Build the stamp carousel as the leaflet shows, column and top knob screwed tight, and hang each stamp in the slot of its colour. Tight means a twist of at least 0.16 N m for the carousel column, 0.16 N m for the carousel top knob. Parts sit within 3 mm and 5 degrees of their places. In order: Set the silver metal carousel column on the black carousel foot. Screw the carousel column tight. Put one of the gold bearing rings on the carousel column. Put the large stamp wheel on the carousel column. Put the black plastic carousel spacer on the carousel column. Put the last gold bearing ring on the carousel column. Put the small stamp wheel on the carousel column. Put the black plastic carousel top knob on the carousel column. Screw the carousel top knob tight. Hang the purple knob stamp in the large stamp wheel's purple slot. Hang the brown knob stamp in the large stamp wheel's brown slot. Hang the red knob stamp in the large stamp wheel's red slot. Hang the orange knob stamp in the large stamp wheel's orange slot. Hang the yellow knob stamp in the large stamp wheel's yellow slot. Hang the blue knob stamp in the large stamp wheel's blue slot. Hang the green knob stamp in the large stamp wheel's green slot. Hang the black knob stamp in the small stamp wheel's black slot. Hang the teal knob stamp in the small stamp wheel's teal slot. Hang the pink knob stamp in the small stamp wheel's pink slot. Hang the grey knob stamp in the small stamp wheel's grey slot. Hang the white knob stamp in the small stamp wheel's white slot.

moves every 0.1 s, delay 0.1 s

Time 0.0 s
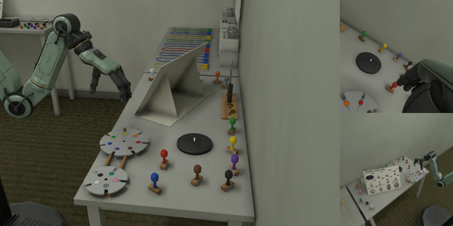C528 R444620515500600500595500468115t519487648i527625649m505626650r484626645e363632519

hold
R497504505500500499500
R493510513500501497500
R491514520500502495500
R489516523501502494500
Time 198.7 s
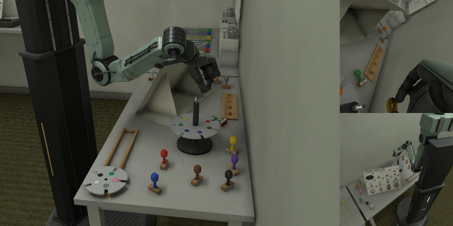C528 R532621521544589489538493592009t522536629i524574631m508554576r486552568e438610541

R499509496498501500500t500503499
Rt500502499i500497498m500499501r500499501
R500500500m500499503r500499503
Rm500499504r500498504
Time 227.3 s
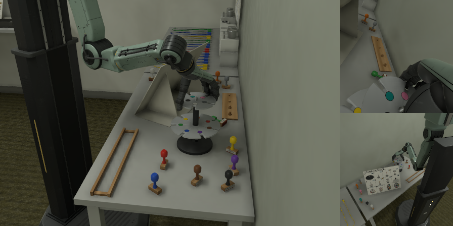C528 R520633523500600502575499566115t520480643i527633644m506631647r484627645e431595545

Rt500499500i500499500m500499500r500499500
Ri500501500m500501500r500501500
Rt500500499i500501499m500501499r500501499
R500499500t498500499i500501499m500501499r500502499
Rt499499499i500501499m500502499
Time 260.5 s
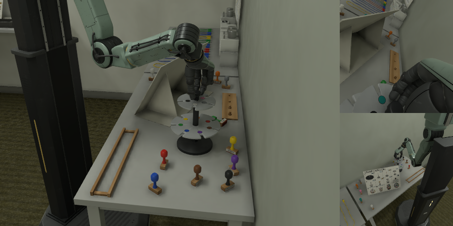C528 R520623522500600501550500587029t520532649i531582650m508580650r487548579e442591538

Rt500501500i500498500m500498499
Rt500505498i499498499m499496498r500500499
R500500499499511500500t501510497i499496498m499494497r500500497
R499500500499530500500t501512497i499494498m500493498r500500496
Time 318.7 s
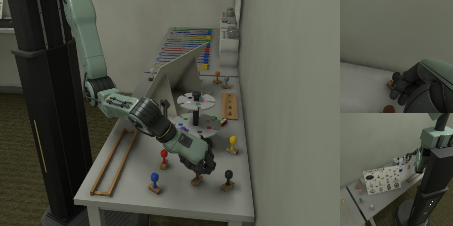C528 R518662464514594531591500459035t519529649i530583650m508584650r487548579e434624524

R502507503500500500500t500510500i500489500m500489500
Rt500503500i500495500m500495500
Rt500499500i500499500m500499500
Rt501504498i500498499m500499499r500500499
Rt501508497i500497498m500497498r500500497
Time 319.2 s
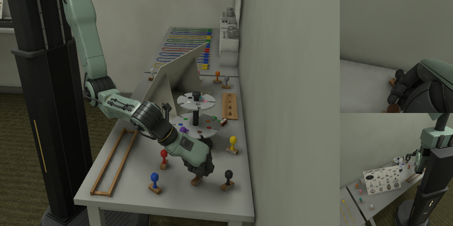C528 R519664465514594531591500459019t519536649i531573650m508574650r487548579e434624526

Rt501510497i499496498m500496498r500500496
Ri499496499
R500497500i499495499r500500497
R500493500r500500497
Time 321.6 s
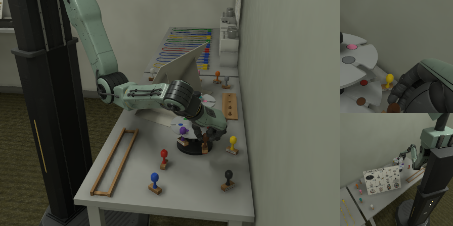C528 R528651491492594533598500522017t519537648i531573650m508573649r487552567e447619522

hold
R500500501
R499501508
R497501515
R496501517
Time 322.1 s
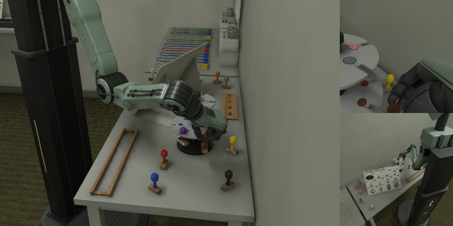C528 R528651493492594534598500522017t519537648i531573650m508573649r487552567e446620523

R497501515
R497501513
R498500511
R498501509
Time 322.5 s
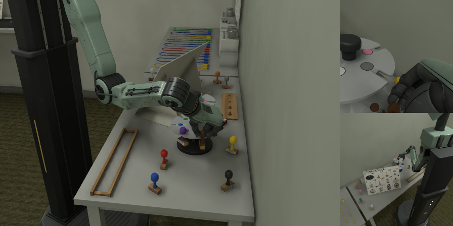C528 R526651499493594533598500522017t519537648i531573650m508573649r487552567e443622527

R498501506
R494501503500506500500
R489501500500514500500
R485500500501520500500
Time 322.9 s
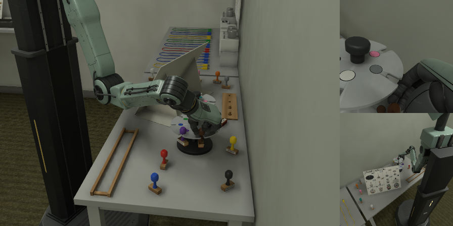C528 R525652502494594533598500518016t519537648i531573650m508573649r487552567e441624530

R482500501501524500500
R480501503500526500500
R479501505499527500500
R481501507500527500500
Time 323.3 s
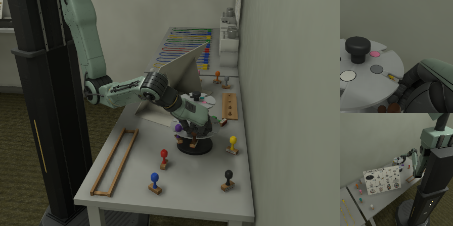C528 R518652502506594534599500483016t519537648i531573650m508573649r487552567e428629542

R482501508500526500500
R485501508500522501500
R489501508500518501500
R494502505500510500500
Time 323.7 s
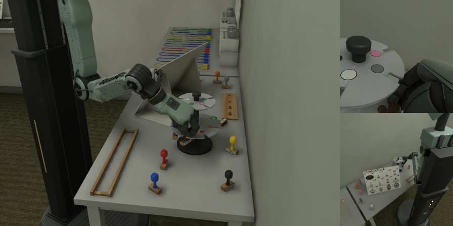C528 R510652505518594529585500447016t519537648i531573650m508573649r487552567e415632556

R498503502500503500500
hold
hold
hold
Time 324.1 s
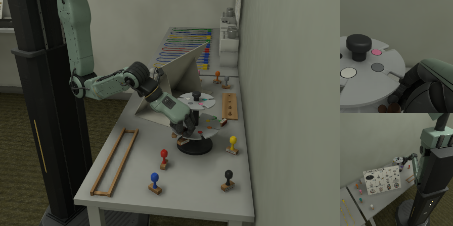C528 R509653506521594527580500439016t519537648i531573650m508573649r487552567e411632559

Rt501506499i499496499
Rt500502500i500498500m500499500
Rt500499500i500501500m500501500
hold
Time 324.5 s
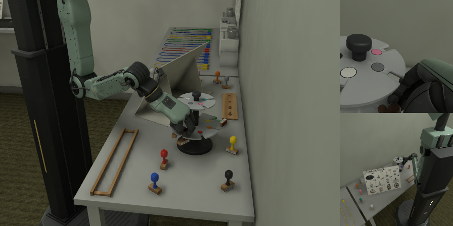C528 R509653506521594528580500440017t519536648i531573650m508573649r487552567e411632559

Ri500501500m500501500
Rt500499500i500501500m500502500
Rt500498500i500503500m500504500
Rt500493500i500508500m500509501r500499503
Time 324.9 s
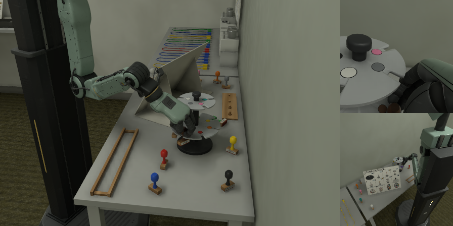C528 R509653506521594528580500440020t519535648i531574650m508574649r487552567e411632559

Rt500490500i500511500m500514501r500499506
Rt500488500i500512500m500518500r500499506
Rt500489501i500511500m500518500r500499506
Rt501494501m500514500r500498505
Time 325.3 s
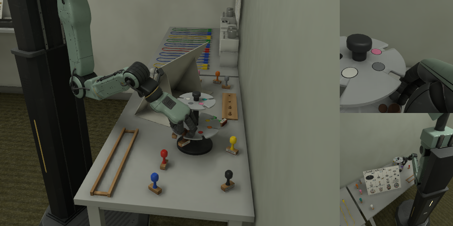C528 R509653506521594528580500440042t519526648i531586650m508588649r487551573e411632559

Rt501498500r500498505
hold
Rm500499500
Rm500497500r500500501
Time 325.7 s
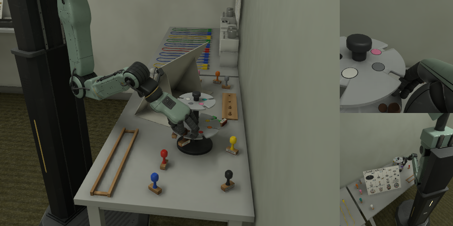C528 R509653506521594528580500440058t520520649i531593650m508601649r487549579e411632559

R500500500m500496501
R499496499m500495501
R497490496m500495501
R492485490m500495500
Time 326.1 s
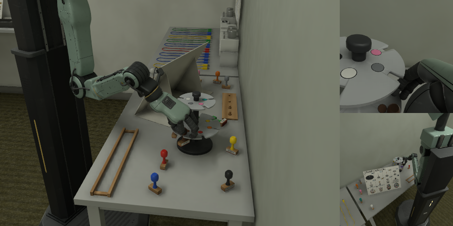C528 R509652506521594527580500440056t520520648i531593650m508598650r487549580e411632559

R486482484500499500500
R477486475500496500500
R469493467500494500500
R466501464500493501500
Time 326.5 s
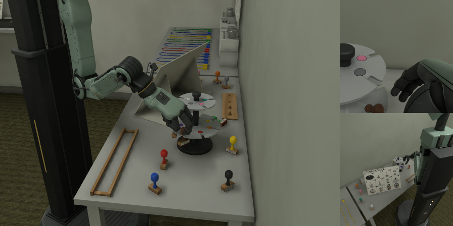C528 R502645499521594528581499442053t520520648i531593650m508593650r487549580e414632556

R465508464500492501500
R474515473500493501500
R487520487500496501500
R496517497
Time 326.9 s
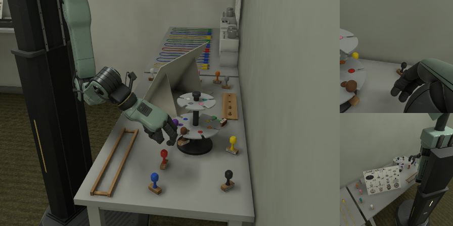C528 R488648484518594530587499451053t520520648i531593650m508593650r487549580e417631549

R500508500
hold
R500500500
Rt500499500
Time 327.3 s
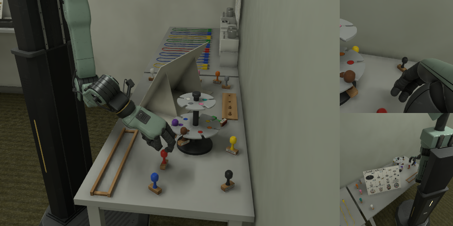C528 R488653483517594530588500452053t520520648i531593650m508593650r487549580e416631550

R503508503t500503500i500496500m500496500
R507521506t500507500i500492500m500492500
R509526508t500510500i500490500m500490500
R507522507t500511500i500489500m500489500
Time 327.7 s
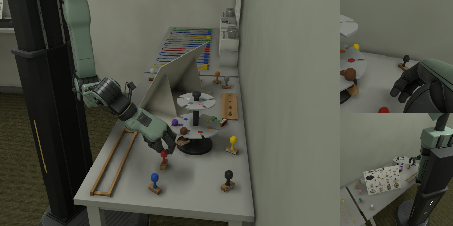C528 R489657485516594530588500452047t520523649i531589650m508589650r487549580e416632552

R505514505t500510500i500489500m500489500
R503508502t500510500i500489500m500489500
R501503501t500509500i500494500m500495500
Rt499503500i500496500m500496500
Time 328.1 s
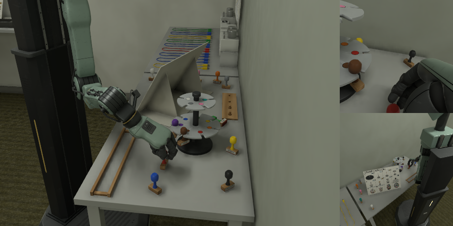C528 R491664487516594530588500452020t520535649i531575650m508575650r487549580e415632554

Rt500501499i499498499m500498499
R500501500t501504498i499496498m500496498r500500497
Rt501509497i499495498m500495497r500500496
Rm500497498
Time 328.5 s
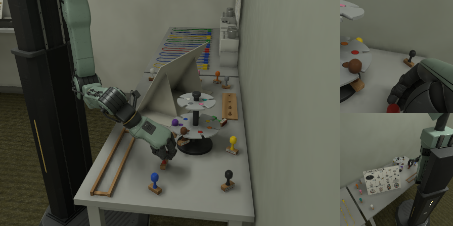C528 R491664487517594530588500452018t520536649i531573650m508573650r487549579e414632554

R500498500t501510498i499495499m500496499r500500497
R500495500r500500497
R500488500r500500497
R500479500m499495498r500500497
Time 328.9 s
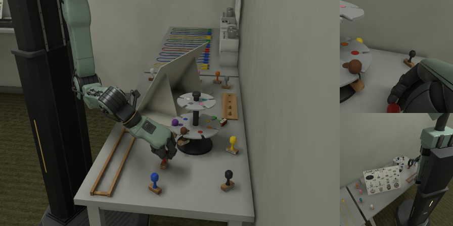C528 R491663487517594530588500452017t520537648i531573650m509573650r487549574e415632554

R500472500r500501497
R500468500
R500475500500500500500r500501497
R500489500
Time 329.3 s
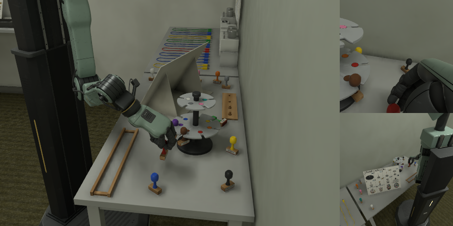C528 R491652487517594530587500451016t520537649i531573650m508572650r487550571e416632551

hold
Rr500502498
hold
R509500500500495500500
R522499500500488500500
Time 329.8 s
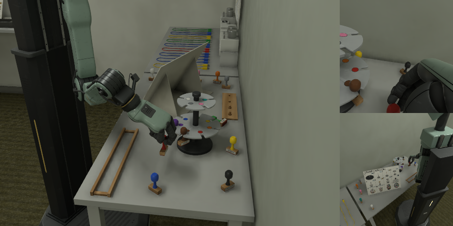C528 R491649487517594530587500452016t520537649i531573650m508572650r487552567e417631550

R536499499500480500500
R547498499500475500500
R551498500501472500500
R551497501501472499500
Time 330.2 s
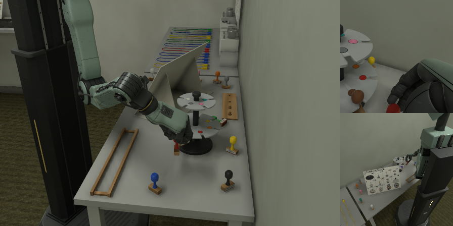C528 R505649487507594533597500477016t520537649i531573650m508572650r487552567e427629537

R547498502500474499500
R539500503500478499500
R528503506500484499500
R515506509499491499500
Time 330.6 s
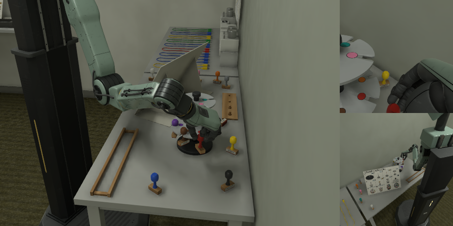C528 R525649488494594535599500517016t520537649i531573650m508572650r487552567e445619521

R506506508499496499500
R501503505
hold
hold
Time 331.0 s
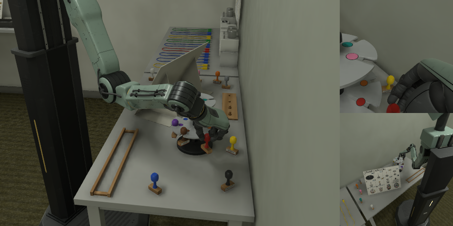C528 R529651491491594533596500526016t520537649i531573650m508572650r487552567e448618520

hold
R498501508
R495501516500499500500
R495501517
